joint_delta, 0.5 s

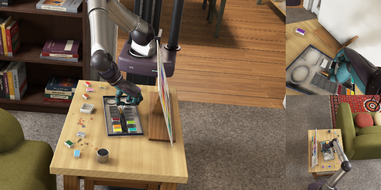R joints 42 52 52 82 -3 71 -104, 529 16 33, 0 0 -100, -28 96 0, 14, tips 17 26 106, 17 67 108, 6 45 63, -10 42 56, -22 42 51. Torso joints 546. Base. Camera 1713 166 818, -85 -7 -52, -13 99 9

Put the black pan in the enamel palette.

R499507497503494498490486t500507496i501491496m500500500r500500500l501499501 B500500500
